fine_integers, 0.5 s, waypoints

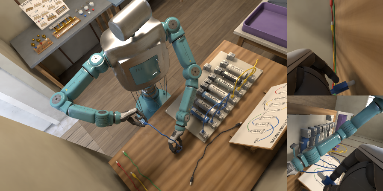R 467 -163 310, 72 44 -54, -53 85 0, 2, tips 16 35 124, 16 60 126, 7 45 62. L 628 -60 34, 75 -8 -66, -6 98 -19, 18, tips 15 -24 125, 16 -70 125, 6 -44 74. Base. Camera 795 -135 1147, -50 4 -87, 42 89 -20
46745,-16303,30976,-5880,20728,3243,233,1619,3529,12441,1643,6029,12567,675,4497,6237,62813,-5983,3395,-1710,22878,-1894,1777,1500,-2403,12470,1552,-7000,12537,625,-4361,7414,0,0,0

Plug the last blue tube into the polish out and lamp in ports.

46745,-16303,30971,-5880,20723,3250,0,1841,5241,11836,1870,4311,11951,674,4498,6226,62986,-6133,3319,-1514,23344,-1579,1052,1500,-3003,12470,1552,-6500,12537,631,-4329,7368,1,9,0
